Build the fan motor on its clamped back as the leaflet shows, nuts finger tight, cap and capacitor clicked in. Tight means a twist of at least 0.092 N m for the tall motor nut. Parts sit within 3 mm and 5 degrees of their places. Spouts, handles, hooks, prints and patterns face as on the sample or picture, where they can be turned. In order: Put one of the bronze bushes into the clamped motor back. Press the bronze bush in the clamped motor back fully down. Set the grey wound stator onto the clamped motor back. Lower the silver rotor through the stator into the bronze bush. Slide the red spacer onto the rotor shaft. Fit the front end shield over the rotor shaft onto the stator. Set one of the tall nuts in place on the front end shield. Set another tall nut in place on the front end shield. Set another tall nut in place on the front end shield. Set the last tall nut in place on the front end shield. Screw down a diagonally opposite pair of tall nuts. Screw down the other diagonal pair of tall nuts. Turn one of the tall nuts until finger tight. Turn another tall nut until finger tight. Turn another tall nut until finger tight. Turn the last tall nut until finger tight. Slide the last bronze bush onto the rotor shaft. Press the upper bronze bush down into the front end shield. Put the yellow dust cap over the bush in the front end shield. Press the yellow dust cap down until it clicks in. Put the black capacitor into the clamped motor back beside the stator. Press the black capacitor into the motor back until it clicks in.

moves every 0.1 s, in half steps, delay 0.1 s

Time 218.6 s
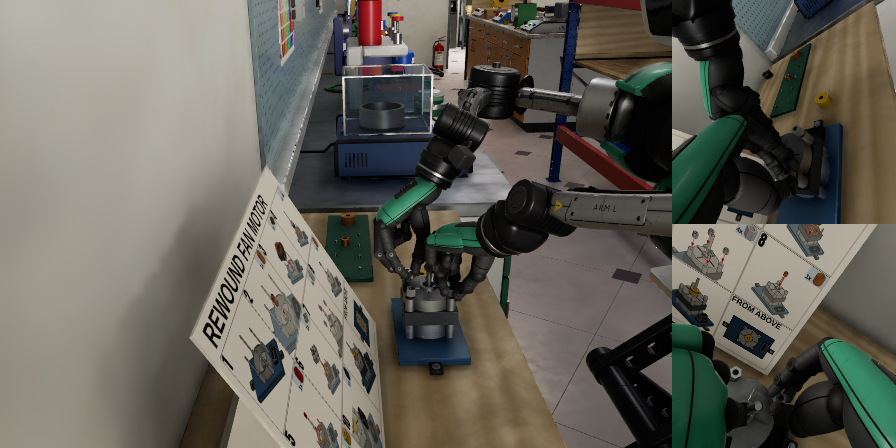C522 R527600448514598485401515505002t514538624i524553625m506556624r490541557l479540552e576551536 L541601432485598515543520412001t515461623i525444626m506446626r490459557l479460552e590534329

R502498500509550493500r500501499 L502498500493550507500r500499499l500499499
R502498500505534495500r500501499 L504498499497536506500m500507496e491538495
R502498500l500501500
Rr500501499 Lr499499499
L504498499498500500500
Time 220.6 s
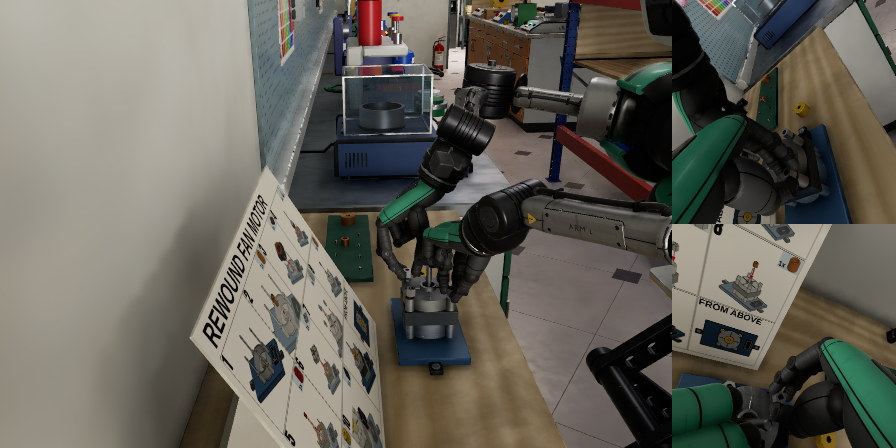C522 R527600448514598485406518528006t514537624i524557626m506558625r490543556l478542551e572549529 L540601433486598515520518404005t515464624i525443626m506444627r490458556l478459551e588541328

R502498502491448507500t500495500i500506500m500506500r500498502l500499502 L504500501507446491500t500506500i500493500m500492499r500501502l500501502
R502498502491444507500i499507499m500507500r500499503l500499503 L502500502509442491500t500504501i500493500m500492499r500501504l501503503
R500500500491436509500m500506500r500498507l501498506 L500500502509436491500t500503501i499495500m500493499l501502505
R498500502489426511500t501498500i500502500m500501501l500499503 L500498500511424491500i500499499m500497499r500501506l500501503
R498500502487418512500m500498501r500499503l501498504 L496496502513416490500t500501500i500501500l500500502
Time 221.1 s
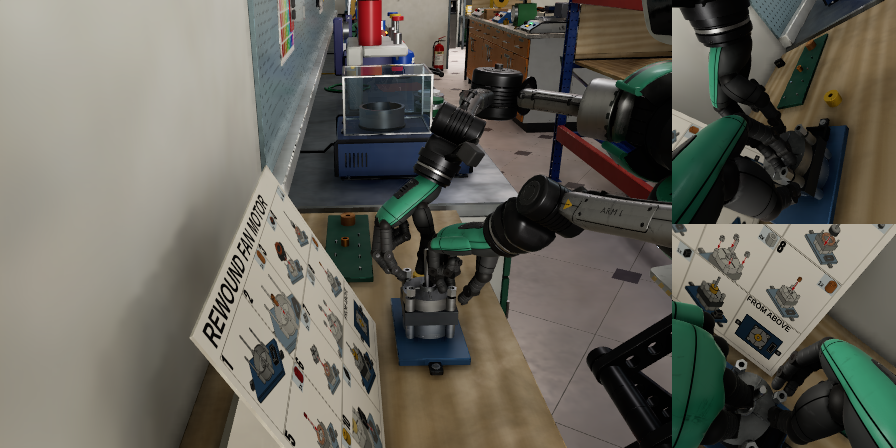C522 R527600448515598486403511478018t514531624i524564625m506565624r490541559l478541554e578553539 L541602433487598515564520426018t515469624i524436626m507436625r490459559l479461554e589540328

R499500504485412512500r500500502l501499503e521522526 L497496504515412488500m500502500r500501505l500500502e450496549
R498500502485410512500i500499500r500500502l501499503 L499498504515410488500m500502501r500500502
R498500502485410512500 L498498502513408488500m500502501r500500502l501500502
R498498500486408514500r500500502l500500501e483556474 L498498500512406486500l501500502e441488588
R498500500486404514500r500500502 L498498502512402486500r500500501
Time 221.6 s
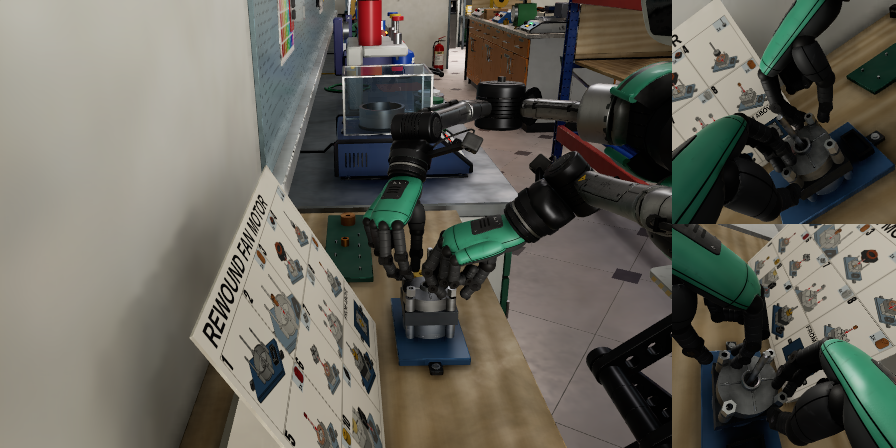C522 R527600449515598485448495415018t515530624i524564625m506563625r490540564l479539559e581560543 L541601433486598516599515498018t515470624i524436626m506436625r490460565l478461557e576540341

R498502500486398514500 L498498502514398486500e452500595
R498500500486410514500 L500498502512410486500l500500501
R500498498491448509500 L502496500505448493500
L502496500
L502498500500498500500
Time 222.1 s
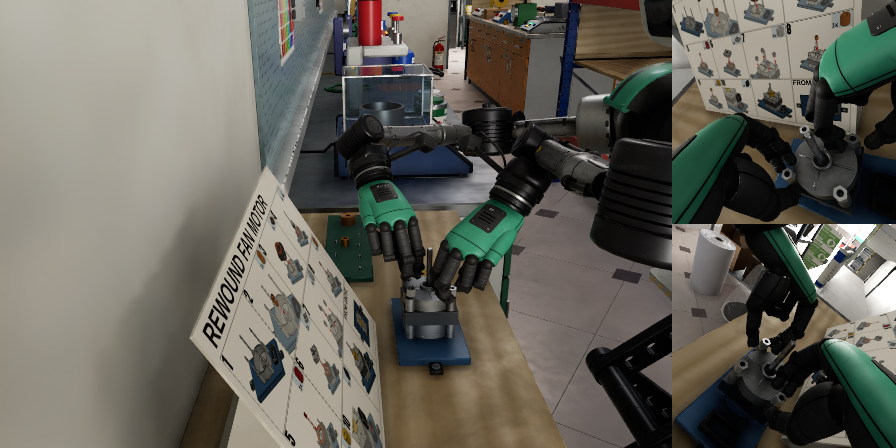C522 R526600449515598485522482404018t515530624i524564625m506563625r490540566l479539559e573569531 L541601434486598515573500569018t515470624i524436626m506436625r490460566l479461559e566541360

R502500500500500500500
hold
hold
hold
hold
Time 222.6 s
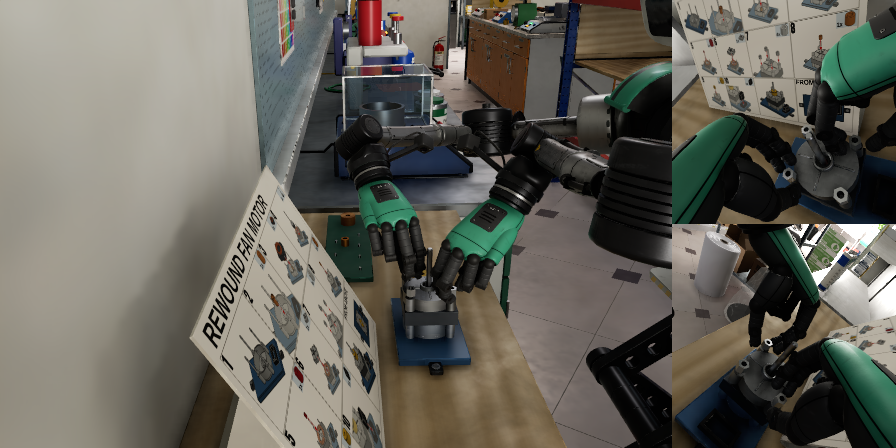C522 R526600449514598485523482404018t515530624i524564625m506563625r490540566l479539559e573569530 L541601434486598515572500569018t515470624i524436626m506436625r490460566l478461560e566541360

R500498500
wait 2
R500500500
hold
Rt500501500i500499500m500498500 Lt500498500i500502500m500502500
Rt500505500i500495500m500495500 Lt500495500i500506500m500505500
Rm500495500 L500500500500502500500m500506500
R500500500502502500500t500505500i500495500m500495500 Lt500495500i500506500m500506500
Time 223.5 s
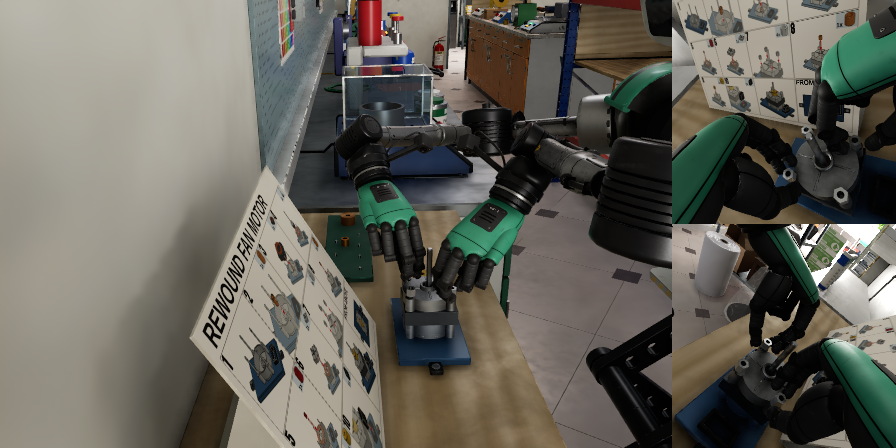C522 R526600449514598485523482404013t515533624i524561625m506560626r490540566l479539559e573569530 L541601434485598515572500569012t515467624i524440626m506439626r490460566l478461560e566541360

Rt500504500i500495500m500495500 Lt500495500i500506500m500506500
R500498500500502500500t500504500i500495500m500494500 Lt500498500i500506500m500501500
Rt500499500i500495500m500500499 L500498500500502500500t500497499i499502499m500502499
R502500500500506498500i499494500 L500500500498508502500t501491497i498504498m499504497r500500498l501500499
R502500500502516498500t500507498i499497499m500496498 L502500500496516502500t501488496i498504498m499507497r500500497l501500497
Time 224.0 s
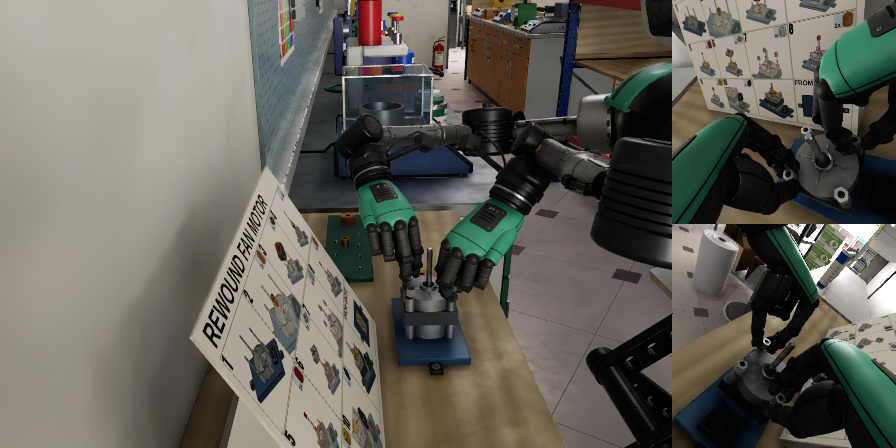C522 R526600449514598485521482404006t515535625i525555626m506557626r490540566l479539559e573569530 L541601434486598515574500568005t515465625i524445626m507443626r490460566l478461560e566541360

R502500502507550493500t501514496i498497498m500492498r500500497l500501498e523488539 L502500500493548507500i499505498m500506497
R502500502515586488500t501514496m500492498l501500497 L500500498488584514500i499506497m500505498r500500497e535486427
R502498500516600486500i499495498m500492497 L502500498486600516500t501488496r500500497l501499497
R502498500514600486500t501513496i499493497m500491496r500500497l501501498 L502500500486598516500t501486495i498507497m500505498
R502498500512596486500t502514495l500500498 L500500498486596516500t500486495m500506498r500500497e560510416
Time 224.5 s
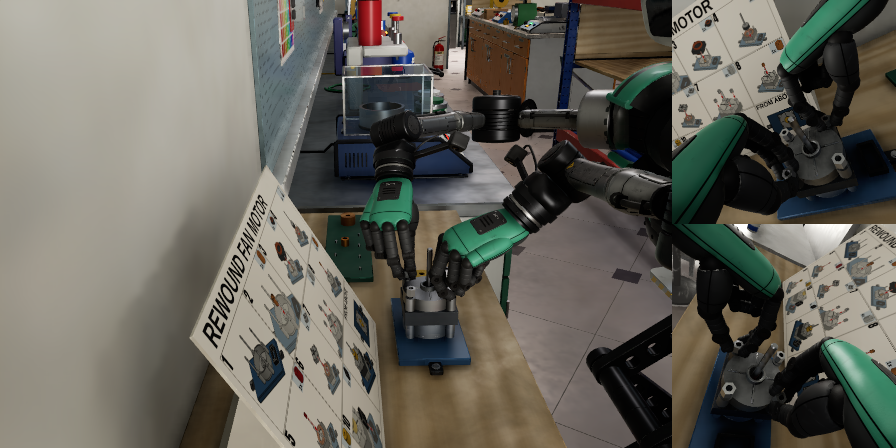C522 R526600449515598486459493409003t515537624i524555626m506556626r490540563l479539557e579565541 L541601433486598515599513511002t516462624i524444625m506445625r490460561l479461555e572539347

R504500499512594486500t502515494i498493497r500500497l500500498 L500498498486594514500t500486495i498509497m500507497r500499497l500500498
R504500498513592488500t502516494m499491496r500500497l500500498 L502500498486590514500l500500498e557506438
R504500498513584488500i498494498l500501498e481480476 L500500500490584513500r500499497l500500498e549494459
R504500499513578488500r500501497l500501498 L502500500489578511500
R502500500511574489500 L502500500491572509500e521476491
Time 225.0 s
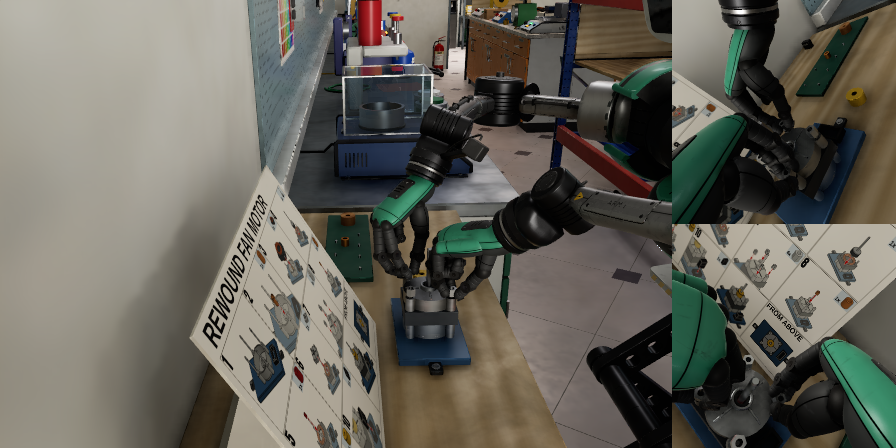C522 R527600448514598484406509468003t514537624i524553625m507558626r491540559l479540553e580556542 L541602433485598514572520434002t515462624i524445625m506444626r490459558l479460552e587540330

R502500500511566491500t504515495i498495498l500501498 L500498500491564509500r500499499l500499499
R502500500511558491500r499501498 L500498500493556509500e500496502
R502498500509554491500 L500498500491554509500e490530499
R502498500509550491500t504515495m499487494r499501499 L500498500493550509500t502486495r499499499l500499499e485548496
R504498499505532493500 L502498500497532506500t502489496i498507497m499507496
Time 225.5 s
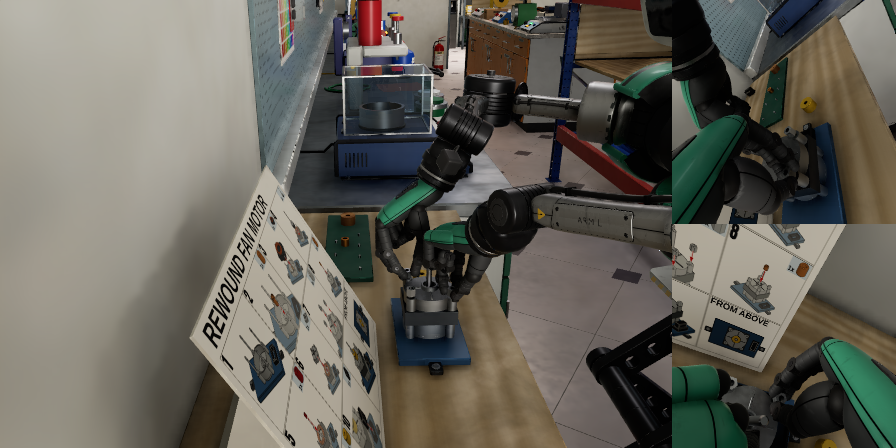C522 R527600448514598484404517520004t514537624i523554625m507559627r490542556l478541551e572554531 L541601433486598514529518406002t515461624i524445625m507444626r490458556l478459551e589539328

Lt501490497i498506498m499506497r499499499
Lt501491497i498506498
L502498502500502500500r500499500
hold
hold
